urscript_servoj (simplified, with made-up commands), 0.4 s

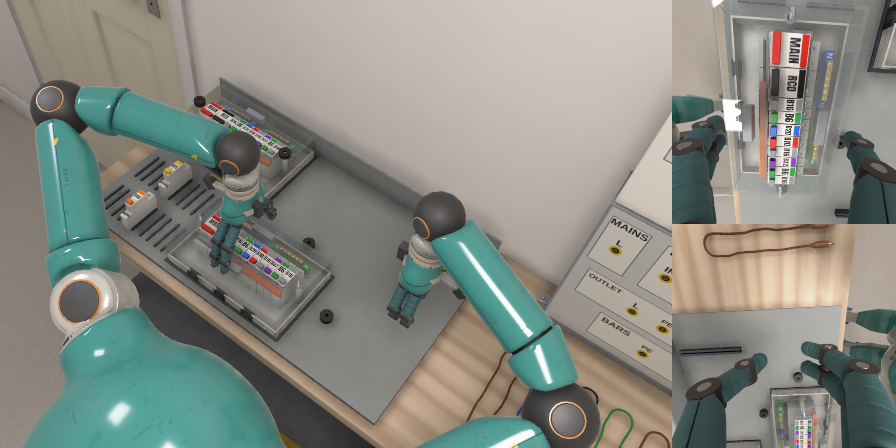R joints 130 63 -66 106 113 -104 -107, 451 -115 188, -1 0 -100, -100 -7 1, 36, tips 0 -27 145, 12 27 147, -12 26 146. L joints 145 89 -95 130 -65 86 73, 387 217 122, 0 0 -100, 100 8 0, 126, tips 0 75 145, 12 -73 147, -12 -73 146. Torso joints 351. Base. Camera -75 -328 1126, 48 35 -80, 65 -76 6
right: servoj([2.2663, 1.0966, -1.1480, 1.8469, 1.9720, -1.8154, -1.8758])
right: rq_move(182)
right: set_thumb([0.000, -0.027, 0.145])
right: set_index([0.012, 0.027, 0.147])
right: set_middle([-0.012, 0.026, 0.146])
left: servoj([2.5260, 1.5454, -1.6648, 2.2694, -1.1407, 1.4944, 1.2710])
left: rq_move(0)
left: set_thumb([0.000, 0.075, 0.145])
left: set_index([0.012, -0.073, 0.147])
left: set_middle([-0.012, -0.073, 0.146])
set_torso([0.351])
set_base([0.000, 0.000, 0.0000])

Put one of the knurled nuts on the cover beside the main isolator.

right: set_thumb([0.000, -0.027, 0.146])
right: set_index([0.012, 0.026, 0.147])
right: set_middle([-0.012, 0.026, 0.147])
left: servoj([2.5334, 1.5449, -1.6570, 2.2621, -1.1289, 1.5072, 1.2683])
left: set_middle([-0.012, -0.074, 0.147])
set_base([0.000, 0.000, 0.0001])
